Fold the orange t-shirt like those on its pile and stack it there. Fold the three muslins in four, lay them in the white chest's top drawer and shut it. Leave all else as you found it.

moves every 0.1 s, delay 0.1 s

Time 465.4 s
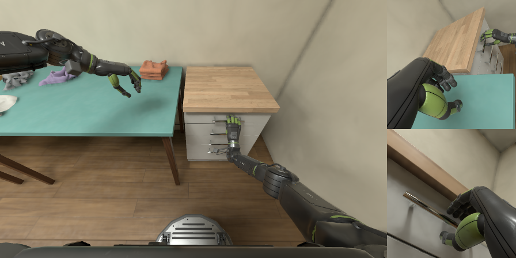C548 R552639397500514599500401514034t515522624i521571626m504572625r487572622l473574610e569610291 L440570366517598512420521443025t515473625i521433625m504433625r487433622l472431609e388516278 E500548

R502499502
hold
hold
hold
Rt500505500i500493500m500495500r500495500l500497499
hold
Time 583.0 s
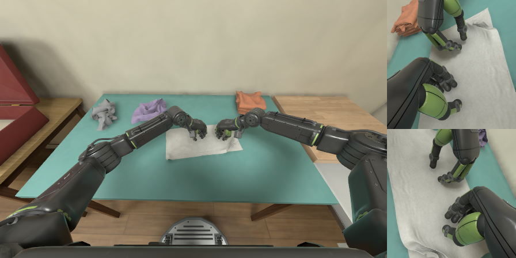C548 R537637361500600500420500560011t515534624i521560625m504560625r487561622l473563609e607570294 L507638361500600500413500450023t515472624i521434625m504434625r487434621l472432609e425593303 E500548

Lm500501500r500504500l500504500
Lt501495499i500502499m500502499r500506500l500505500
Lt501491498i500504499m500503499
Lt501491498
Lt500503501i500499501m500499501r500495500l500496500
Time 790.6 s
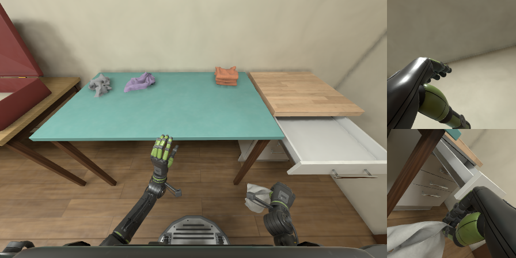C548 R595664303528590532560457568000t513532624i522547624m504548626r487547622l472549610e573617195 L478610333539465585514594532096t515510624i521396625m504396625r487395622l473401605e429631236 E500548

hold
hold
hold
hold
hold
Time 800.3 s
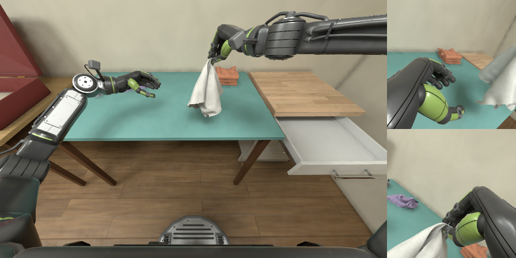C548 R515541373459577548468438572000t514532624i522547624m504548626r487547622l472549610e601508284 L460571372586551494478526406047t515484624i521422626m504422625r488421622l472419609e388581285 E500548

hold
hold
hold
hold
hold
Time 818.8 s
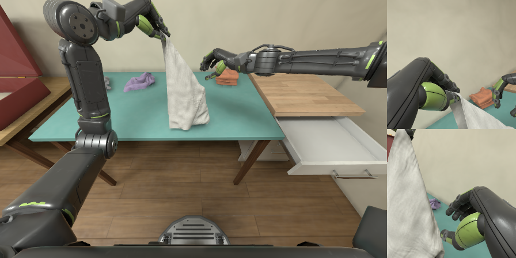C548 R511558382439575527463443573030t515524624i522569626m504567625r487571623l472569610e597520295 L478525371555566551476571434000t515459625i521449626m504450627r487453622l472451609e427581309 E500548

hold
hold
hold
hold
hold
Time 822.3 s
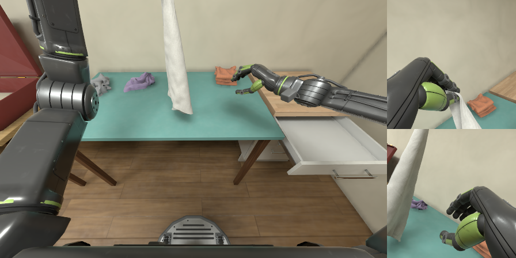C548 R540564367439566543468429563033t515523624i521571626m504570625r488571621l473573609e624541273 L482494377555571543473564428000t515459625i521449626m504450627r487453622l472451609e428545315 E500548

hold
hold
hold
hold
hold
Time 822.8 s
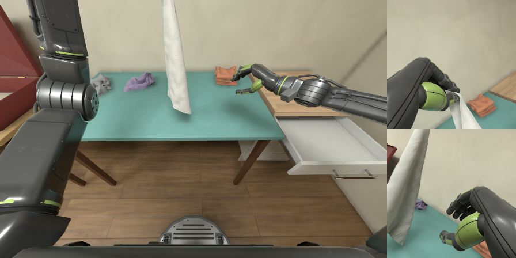C548 R540564367439566543468429563033t515523624i521571626m504570625r488571621l473573609e624541273 L482495377556571543473564428000t515459625i521449626m504450627r487453622l472451609e428545315 E500548

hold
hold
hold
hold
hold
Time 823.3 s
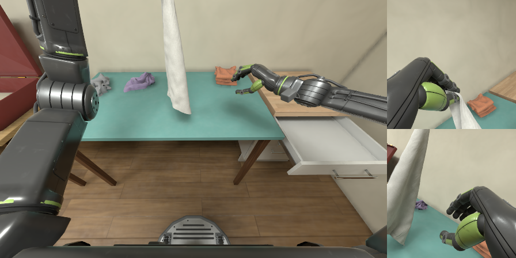C548 R540564367439566543468429563033t515523624i521571626m504570625r488571621l473573609e624541273 L482495377556571543473564428000t515459625i521449626m504450627r487453622l472451609e428545315 E500548

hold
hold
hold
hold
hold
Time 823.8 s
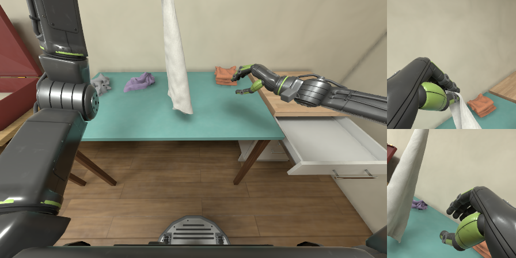C548 R540564367439566543468429563033t515523624i521571626m504570625r488571621l473573609e624541273 L482495377556571543473564428000t515459625i521449626m504450627r487453622l472451609e428545315 E500548

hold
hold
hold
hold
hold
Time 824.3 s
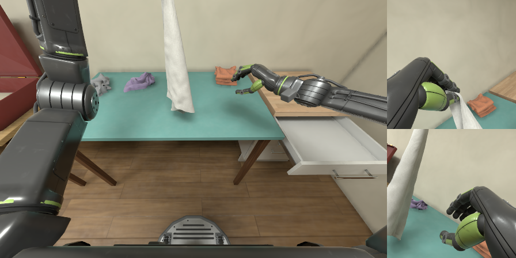C548 R540564367439566543468429563033t515523624i521571626m504570625r488571621l473573609e624541273 L482495377556571543473564428000t515459625i521449626m504450627r487453622l472451609e428545315 E500548

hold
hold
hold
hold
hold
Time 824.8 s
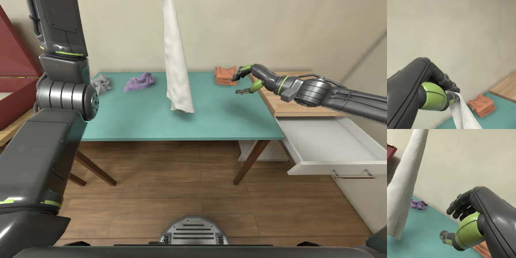C548 R540564367439566543468429563033t515523624i521571626m504570625r488571621l473573609e624541273 L482495377556571543473564428000t515459625i521449626m504450627r487453622l472451609e428545315 E500548

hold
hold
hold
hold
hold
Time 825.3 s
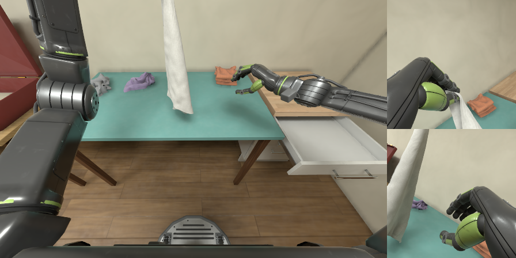C548 R540564367439566543468429563033t515523624i521571626m504570625r488571621l473573609e624541273 L482495377556571543473564428000t515459625i521449626m504450627r487453622l472451609e428545315 E500548

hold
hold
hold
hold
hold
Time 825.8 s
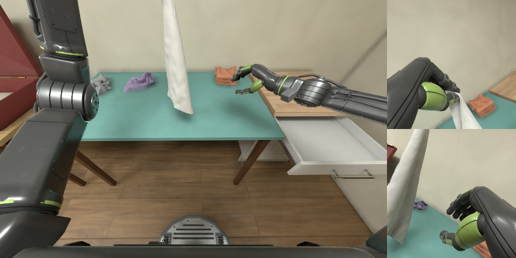C548 R540564367439566543468429563033t515523624i521571626m504570625r488571621l473573609e624541273 L482495377556571543473564428000t515459625i521449626m504450627r487453622l472451609e428545315 E500548

B500502498
B500506492
B501513483
B501520474
B501528466
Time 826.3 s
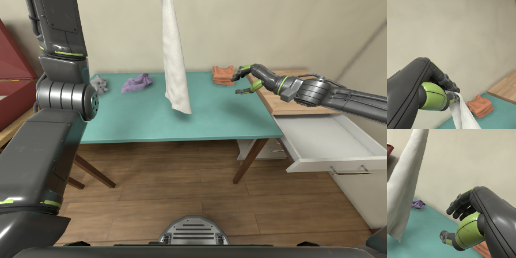C548 R540564367439566543468429563033t515523624i521571626m504570625r488571621l473573609e624541274 L482494377555571543473564428000t515459625i521449626m504450627r487453622l472451609e427545314 E500548

B502534458
L497499498 B503539451
B504544444
B504549438
B505553432
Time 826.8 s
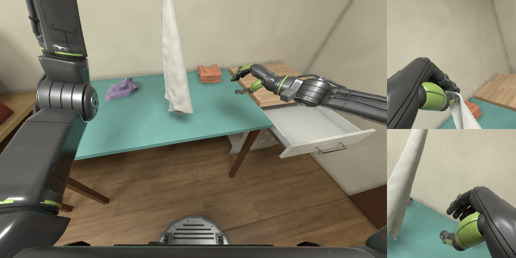C548 R540564367439566543468429563033t515523624i521571626m504570625r488571621l473573609e625541276 L482495377555571543473564428000t515459625i521449626m504450627r487453622l472451609e428546313 E500548

B505557428
B505560425
B506562422
B507564420
B506564420
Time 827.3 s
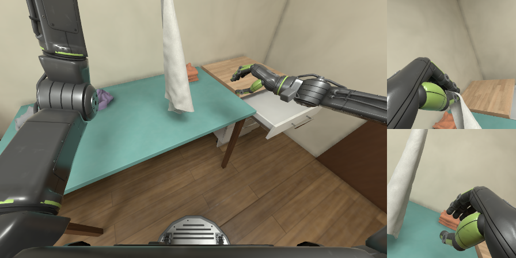C548 R540563367439566543468429563033t515523624i521571626m504570625r488571621l473573609e626541277 L482494377556571543473564428000t514459625i521450626m504450627r487453622l472451609e429546313 E500548

B506564419
B507562420
B506560423
B505558427
B505556431
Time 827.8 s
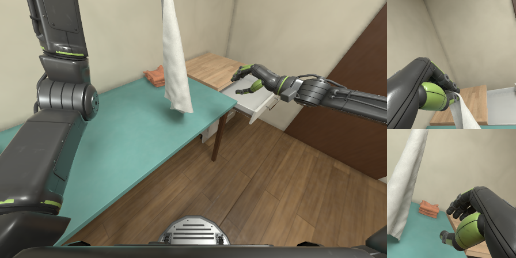C548 R541564367439566543468429563033t515523624i521571626m504570625r488571621l473573609e626541277 L482495378556571543473564428000t514459625i521450626m504450627r487453622l472451609e429545313 E500548

B505552435
B504547441
B503541448
B502535455
B502530462
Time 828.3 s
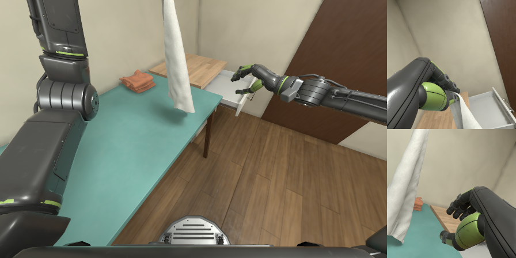C548 R541564367439567543468430563033t515523624i521571626m504570625r488571621l473573609e626541275 L482495377556571543474564428000t514459625i521450626m504450627r487453622l472451609e430545313 E500548

B501524470
B501517479
B501510488
hold
hold
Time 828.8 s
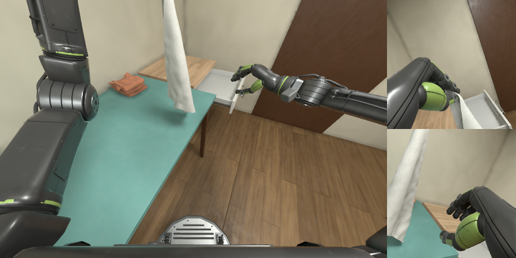C548 R541564367439566543468429563033t515523624i521571626m504570625r488571621l473573609e625541273 L482495377556571543474564428000t514459625i521450625m504450627r487453622l472451609e429545315 E500548

hold
hold
hold
hold
hold
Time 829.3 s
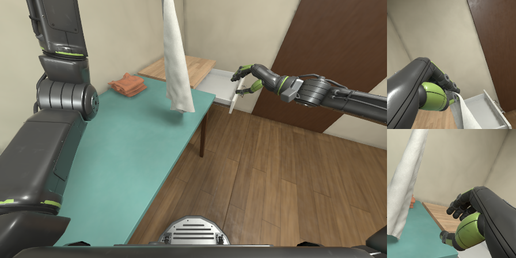C548 R540564367439566543468429563033t515523624i521571626m504570625r488571621l473573609e624541273 L482495377555571543473564428000t514459625i521450625m504450627r487453622l472451609e428545315 E500548

hold
hold
hold
R499496499 L498496498
R499489499e499490501 L498489498e500491500
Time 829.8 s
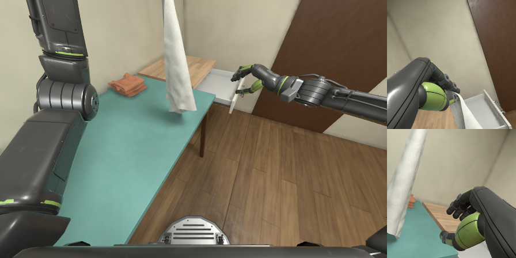C548 R540564367439566543468429563033t515523624i521571626m504570625r488571621l473573609e624541273 L482495377555571543473564428000t514459625i521450625m504450627r487453622l472451609e428545315 E500548

R499481499e499482501 L499481499e501482500
R499475499e499476501 L499475499e501477500
R499475499e499476501 L499475499e501476500
R499476498e499477501 L499476498e501478500
R499478498e499479501 L498478498e500480500
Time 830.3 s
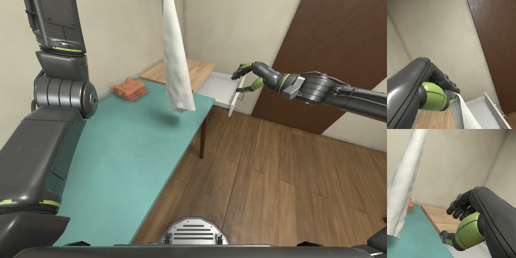C548 R540562367439566543468429563033t515523624i521571626m504570625r488571621l473573609e624539272 L482493377556571543473564428000t514459625i521450625m504450627r487453622l472451609e429544314 E500548

R499479499e499480501 L498479498e500481500
R499481499e499482502 L498481498e500482500
R499482499e500483502 L499483499e500484500
R499485499e500486502 L499485499e499486501
R499491499 L499491498
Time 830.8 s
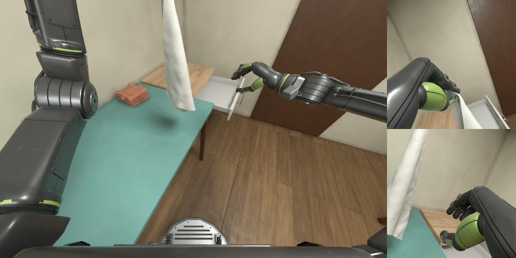C548 R540562367439566543468429563033t515523624i521571626m504570625r488571621l473573609e624541272 L482493377556571543473564428000t514459625i521450625m504450627r487453622l472451609e429545314 E500548

hold
hold
hold
hold
hold
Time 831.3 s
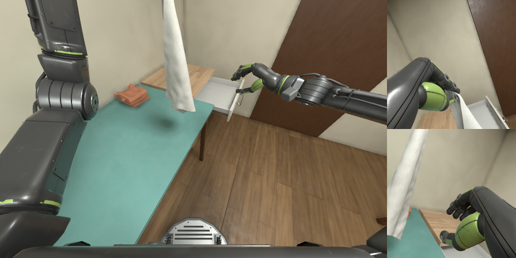C548 R540563367439566543468429563033t515523624i521571626m504570625r488571621l473573609e624540272 L482494377555571543473564428000t514459625i521450625m504450627r487453622l472451609e428545314 E500548

hold
R502500498
R508501498499502500500
R518503497498505501500
R528506495496507503500
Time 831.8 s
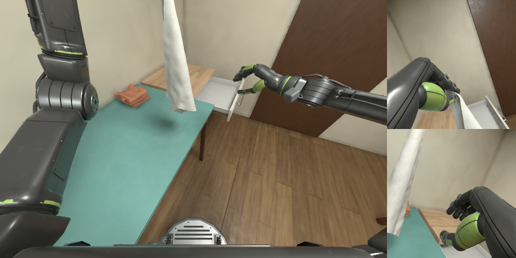C548 R543564366439567544469430564033t515523624i521571626m504570625r488571621l473573609e625540271 L482494377556571543473564428000t514459625i521450625m504450627r487453622l472451609e428545314 E500548

R536509492495509504500
R542512490494511505500e511505472
R545517487493512507500e511508468
R545520483492513510500e510514465 L498499499
R543525479491513513500e508522463
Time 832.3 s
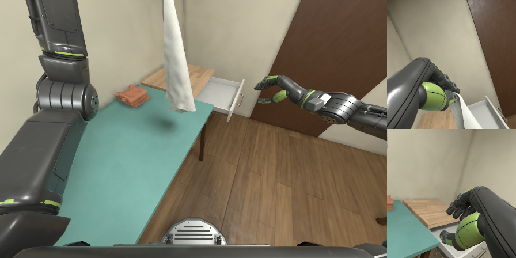C548 R566572362441565548491436576033t515523624i521571626m504570625r488571621l473573609e630545257 L482495377555571543473564428000t514459625i521450625m504450627r487453622l472451609e428545314 E500548

R536529476491513516500
R526533474490512519500e501532465
R513535474490510522500
R501535475491508525500e493538473
R487537478490506525500e490554477
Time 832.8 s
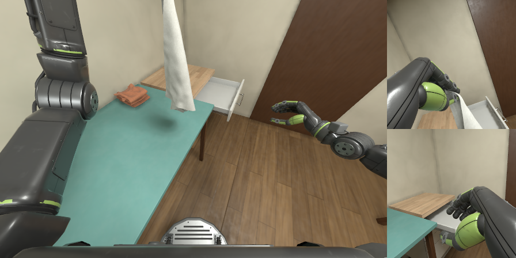C548 R581589349431551551529455585033t515523624i521571626m504571625r488571621l473573609e633559237 L482493377556571543473564428000t514459625i521450625m504450627r487453622l472451609e428544315 E500548

R473528482492502525500e485552484
R461522484493499525500e483544492
R457520487493497524500e482545496
R455511489495496522500e482540500
R457504491496495519500e482533503
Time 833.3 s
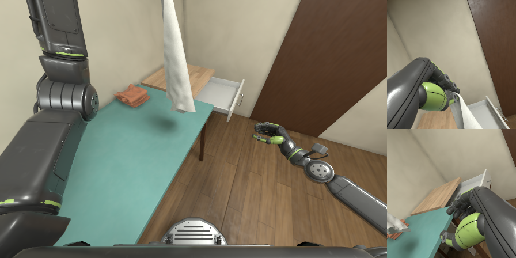C548 R563602341413521546543485589033t515523624i521571626m504571625r488571621l473573609e625587229 L482495377555571543474564428000t514459625i521450625m504450627r487453622l472451609e428546315 E500548

R461500492497495515500e484527505
R468498494498496512500
R476497495498496509500
R486497496499497505500
R494499498
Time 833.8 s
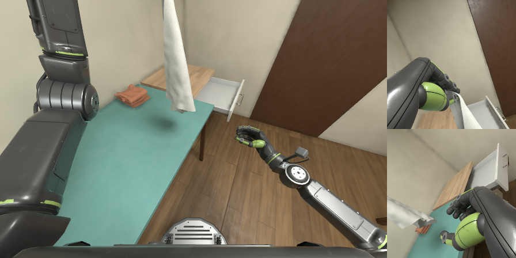C548 R545602338407501537537500593033t515523624i521571626m504571625r488571621l473573609e618600231 L482495377555571543473564428000t514459625i521450625m504450627r487453622l472451609e428545315 E500548

hold
R500498499
hold
hold
L498499498501501502500
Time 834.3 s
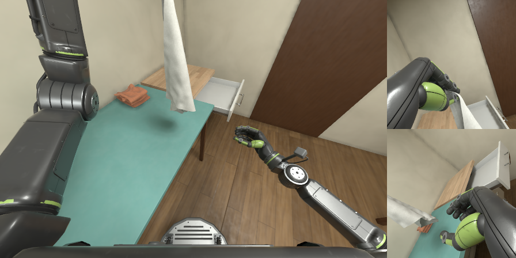C548 R544601338407500537537500593033t515523624i521571626m504571625r488571621l473573609e617601232 L482495377555571543473564428000t514459625i521450625m504450627r487453622l472451609e428545315 E500548

L499500497502503504500
L499501495502505505500
L499501494503506506500
L499501494504506507500
L499501494504506507500
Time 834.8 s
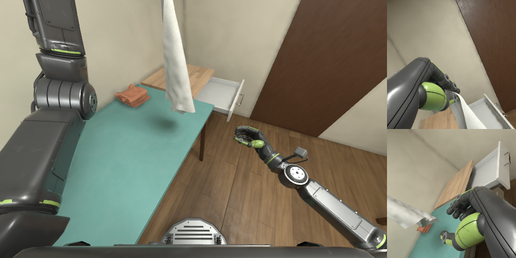C548 R544601338407500537537500593033t515523624i521571626m504571625r488571621l473573609e617601232 L482496376552574542462564433000t514459625i521450625m504449627r487453622l472451609e428545315 E500548

L499501494505506507500
L499501494505507507500
L499502493505507506500
R499499499 L499502493505506506500
L499502494505506506500
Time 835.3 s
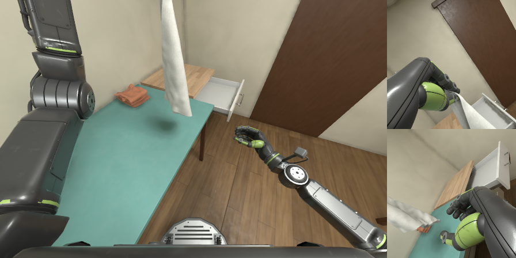C548 R544601338407500537537500593033t515523624i521571626m504571625r488571621l473573609e617601232 L482497373547577543446564445000t514459625i521450625m504449627r487453622l472451609e427544314 E500548

L500501494505507506500
L500501494505507507500
L499502494505507507500
L499502494506507506500
L499502493506508506500
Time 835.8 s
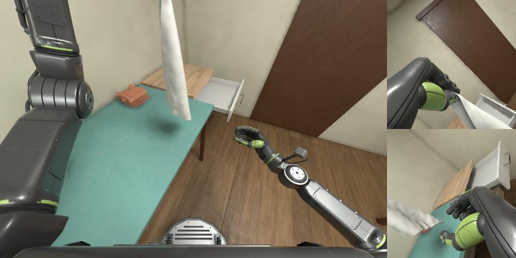C548 R544601338407500537537500593033t515523624i521571626m504571625r488571621l473573609e617601232 L482499371543578545433561457000t514459624i521450625m504449627r487453622l472451609e426543314 E500548

L499502493506508506500
L499502493506507505500
L500502493506508505500
L499502494506508506500
L499502493506508506500
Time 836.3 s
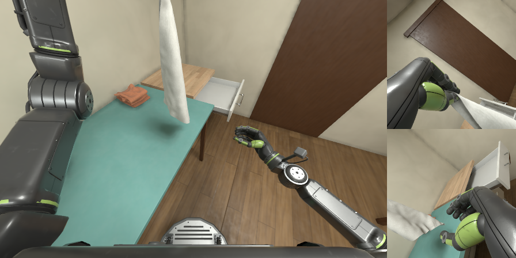C548 R544601338407500537537500593033t515523624i521571626m504571625r488571621l473573609e617601232 L482500368541577548422557475000t514459624i521451625m504449627r487453622l472451609e426544314 E500548

L499502493507508506500
L499502493507508505500
L499503493507509505500
L499503493508509505500
L499503493508509505500
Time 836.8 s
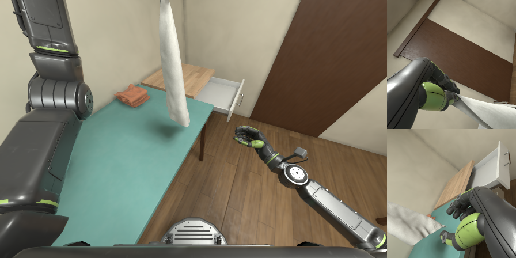C548 R544601338407500537537500593033t515523624i521571626m504571625r488571621l473573609e617601232 L482502365541575552413549497000t513459624i521451625m504449627r487453622l472451609e426544314 E500548

L499503492508509505500
L499503492508510505500
L499503493508510504500
L499503493508509504500
L499503492508509504500
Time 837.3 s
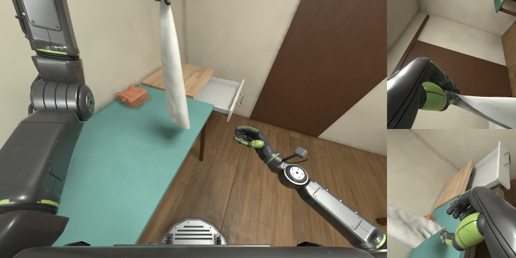C548 R544601338407500537537500593033t515523624i521571626m504571625r488571621l473573609e617601232 L483505362544570556411540520000t513459624i521451625m504449627r487453622l472451609e426546314 E500548

L499503492508510504500
L498503493508510503500
L498503493508510503500
L498504493509510503500
L499504493509510502500
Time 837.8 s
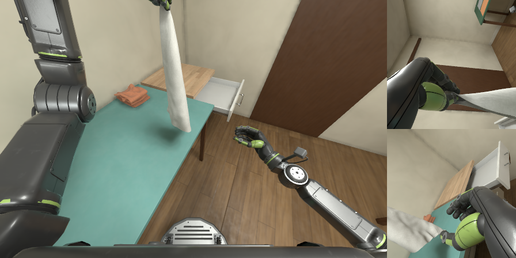C548 R544601338407500537537500593033t515523624i521571626m504571625r488571621l473573609e617601232 L483507359550564558414529542000t513459624i521451625m504449627r487453622l472451609e426547314 E500548

L499503492508510502500
L499503492508510502500
L498503493509510501500
L498504493509510501500
L498504493508510501500
